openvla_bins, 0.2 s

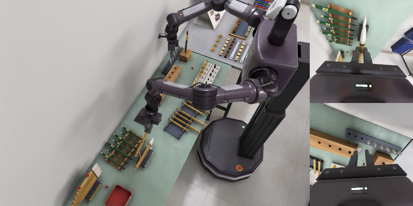R 117 -341 1781, 4 62 78, 9 -78 61, 22. L -37 147 1372, -14 82 55, 92 32 -25, 12. Base. Camera 2220, -3 -55 -84

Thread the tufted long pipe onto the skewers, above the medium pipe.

127 127 154 141 129 132 51 113 149 125 127 132 139 1 128 128 128
